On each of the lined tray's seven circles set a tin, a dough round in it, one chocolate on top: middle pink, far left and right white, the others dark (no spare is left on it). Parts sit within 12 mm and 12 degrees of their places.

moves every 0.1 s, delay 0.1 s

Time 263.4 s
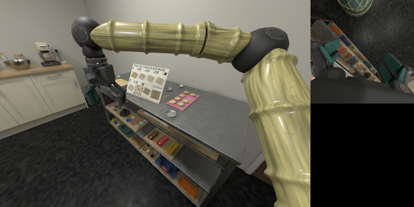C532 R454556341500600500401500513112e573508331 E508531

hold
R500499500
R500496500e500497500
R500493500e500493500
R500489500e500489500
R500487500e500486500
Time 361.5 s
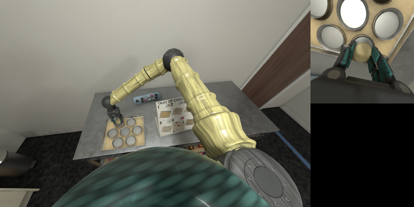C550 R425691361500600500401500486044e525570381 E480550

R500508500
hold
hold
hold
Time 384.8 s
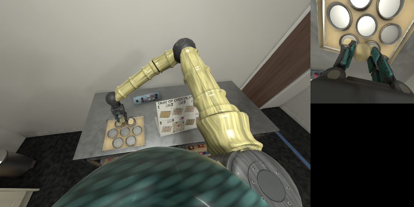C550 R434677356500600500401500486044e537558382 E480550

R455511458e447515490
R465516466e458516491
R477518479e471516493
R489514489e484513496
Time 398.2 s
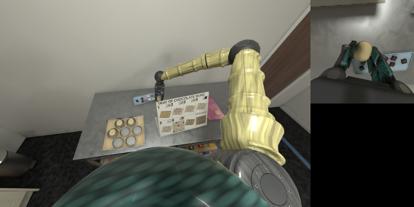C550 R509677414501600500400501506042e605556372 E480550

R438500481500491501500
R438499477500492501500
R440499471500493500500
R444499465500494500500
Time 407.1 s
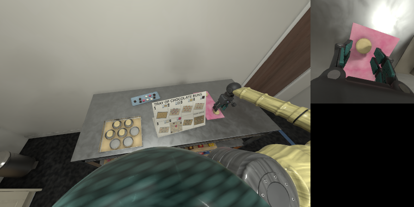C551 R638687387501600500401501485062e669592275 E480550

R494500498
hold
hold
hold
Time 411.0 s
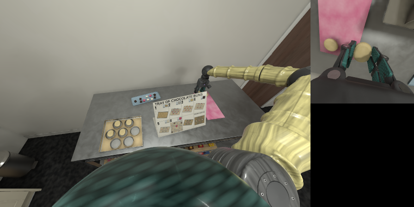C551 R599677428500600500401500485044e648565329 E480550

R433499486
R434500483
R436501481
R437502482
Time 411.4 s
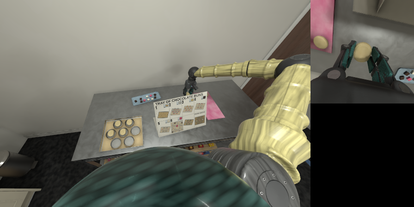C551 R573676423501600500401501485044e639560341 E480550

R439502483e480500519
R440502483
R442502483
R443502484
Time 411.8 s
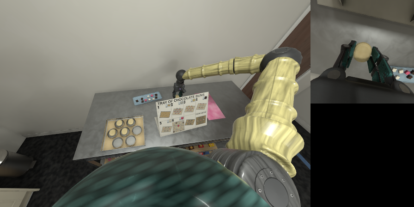C550 R551676417501600500401501485044e634557354 E480550

R444503485499501502500
R440501483
R436498482
R434497481e455498523
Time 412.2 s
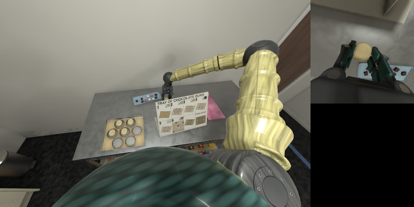C550 R524677410500600499401500486044e616554364 E480550

R435498481e455500521
R437499482
R441500481
R440500477
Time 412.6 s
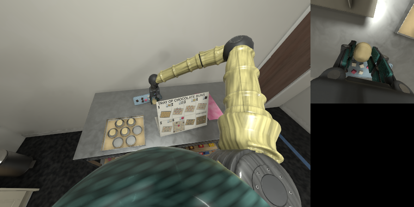C550 R497677403500600500401500486044e597553375 E480550

R442499470
R447498462
R458499453
R469500445e470498504
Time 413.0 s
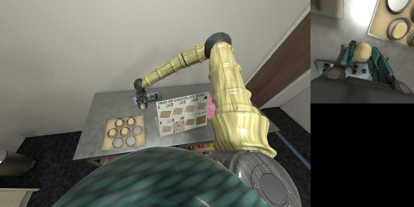C550 R473676389500600500401500486044e575552380 E480550

R481501440e477498502
R489501437e482499502
R493506437
R495513441
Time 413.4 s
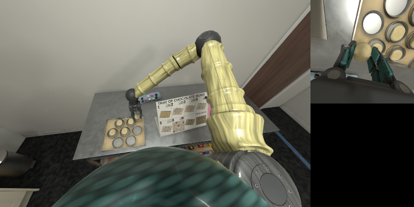C550 R465677362500600500401500486044e563551381 E480550

R497519456
R498519475
R499513488
hold
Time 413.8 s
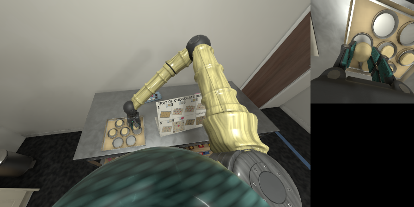C550 R464685346500600500401500486044e554555383 E480550

hold
hold
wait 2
R501500501
R502499501
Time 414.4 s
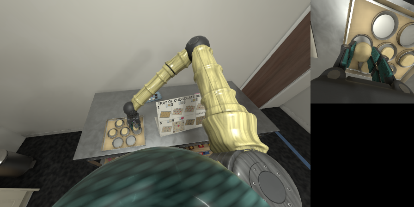C550 R464685346500600500401500486044e553556383 E480550

R501499501
hold
hold
R500508500
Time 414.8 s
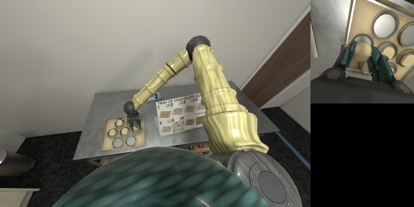C550 R465685346500600500401499486044e554556383 E480550

R500516501500501499500
R499519501
R499519501
R500515501e498514501
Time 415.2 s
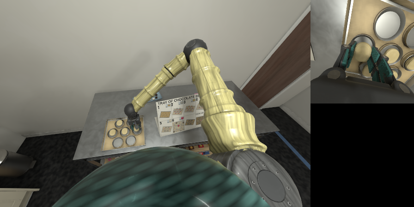C550 R464692346501600499401501486044e552559383 E480550

R500510501
R500505500
hold
hold
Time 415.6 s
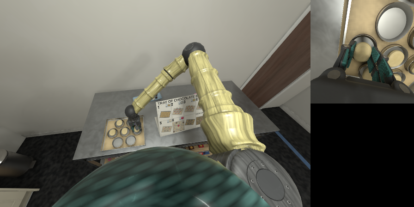C550 R464695347500600500401500486044e551563384 E480550

hold
R500499500500500500518
hold
hold
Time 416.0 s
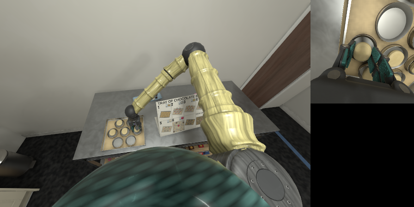C550 R464695347500600500401500486056e551563384 E480550

hold
R500498500
R500488501
R501476505
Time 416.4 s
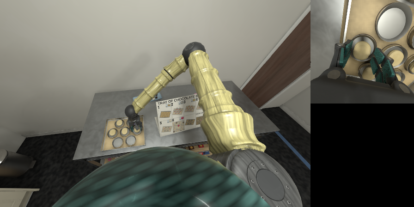C550 R464694347500600500401500486062e551563384 E480550

R505466519500503501500
R510462535500506501500
R514471550500509500500e538483495
R516484559500511499500
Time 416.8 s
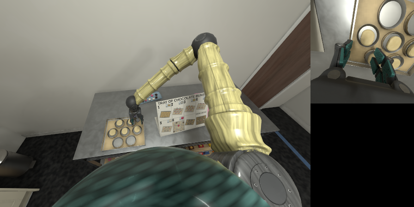C550 R467680358499600500400499492062e560553382 E480550

R519494563500512499500
R523498561500513500500
R531500557500514500500
R539500552501514500500
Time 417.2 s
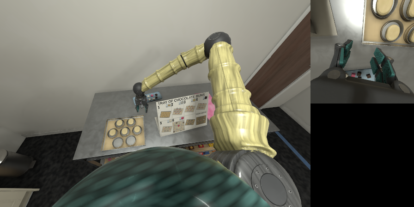C550 R477677384500600499401500511062e574551380 E480550

R547500546501515500500
R552500538501516500500e545504488
R557499531501517500500
R560499525500517500500
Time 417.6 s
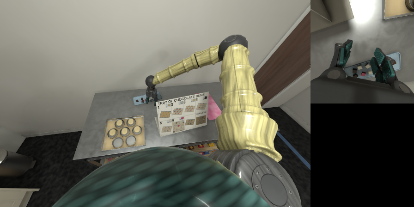C550 R498678403499600500406499534062e592553376 E480550

R562499522500517499500
R563501520500518499500
R562500520501518500500
R562500519500518500500
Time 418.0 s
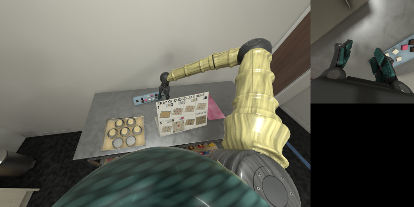C550 R525678413499600500418499558062e612554368 E480550

R562499519500517499500
R562499520500517499500e536507476
R561500520500517499500e534509476
R563500520500517499500
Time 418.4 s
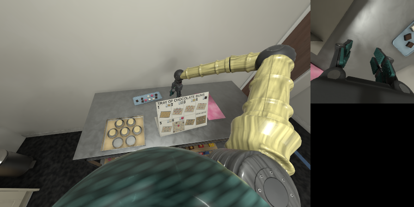C550 R552678421499600500436499577062e629556357 E480550

R563499520500517499500
R562499519500516499500
R561499519501515500500
R562500520501514500500
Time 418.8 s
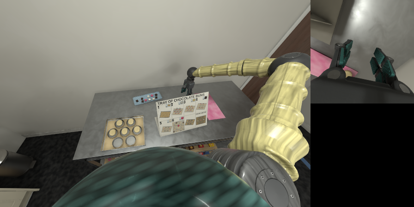C550 R580678430499600500457500590062e641559348 E480550

R562502520500513499500
R562505519500512499500
R559511519500511499500
R554516517500510499500
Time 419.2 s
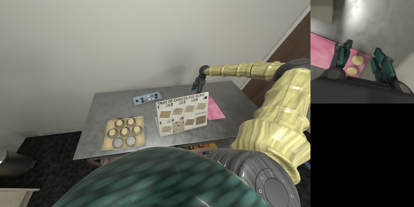C550 R607680439499600500476500597062e648563342 E480550

R537519512501506499500
R521520507501504499500
R507512503
R500503500
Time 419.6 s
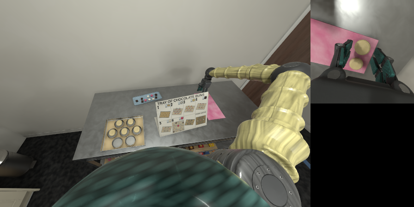C550 R621688443499600500485500599062e645567343 E480550

hold
hold
hold
hold
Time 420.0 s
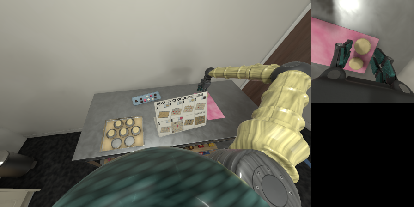C551 R618689442499600500485500599062e642567342 E480550

R495498498
R494497497
R494497497
R495498497
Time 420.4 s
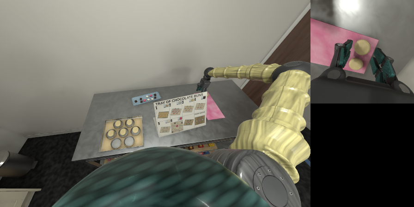C551 R615688441500600500484500599062e641566341 E480550

R497499498
hold
hold
R501514499500500500504
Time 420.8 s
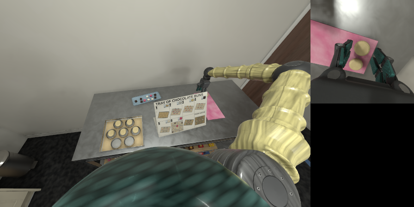C551 R615688441500600500484500599062e642566341 E480550

R503527500499501500500
R503529500
R501521501500500500500
R501512499
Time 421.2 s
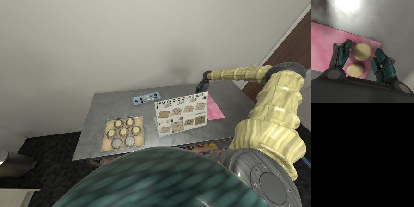C551 R618697442500600499485501599066e640569345 E480550

hold
hold
R500501500
hold
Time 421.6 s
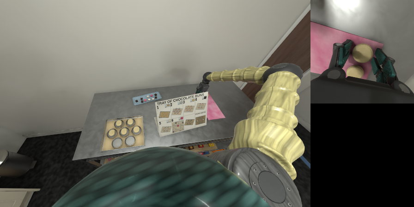C550 R619699443500600500485500599066e641571347 E480550

hold
R501501500
R503501500
R504502501
